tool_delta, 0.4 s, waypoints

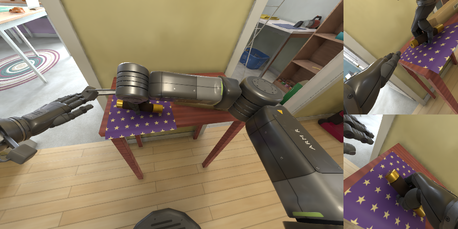R -119 347 318, 0 100 0, -24 0 97, 6, tips 15 38 122, 21 59 123, 5 59 123, -12 64 121, -28 67 109. L -302 342 245, 11 92 37, -25 39 -89, 29, tips 55 -104 74, 26 -143 97, 5 -153 102, -17 -145 97, -40 -123 85. Base. Head -10 32. Camera 365, 4 75 66, 100 -5 0

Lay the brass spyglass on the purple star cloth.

R500497500500500500504t500498500i500502500m500503500r500503500l500502500 L500500500500500500499t500500500i500500500m500500500r500500500l500500500 B500500500
